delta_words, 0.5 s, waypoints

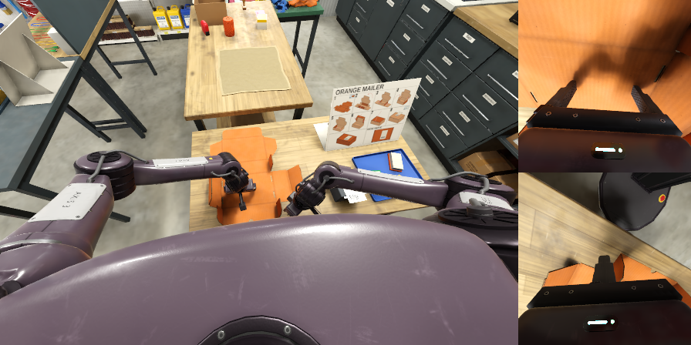R 134 702 183, -12 99 0, -73 -9 -67, 0. L -83 749 290, -3 98 21, -99 0 -13, 104. Base. Head -9 63. Camera 765, 0 89 45, 100 0 0

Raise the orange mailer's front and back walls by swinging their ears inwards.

R left 13 down 4 near 28 tipaway 5 ccw 41 tipleft 1 L down 13 near 1 tipaway 0 open 1 B500500500
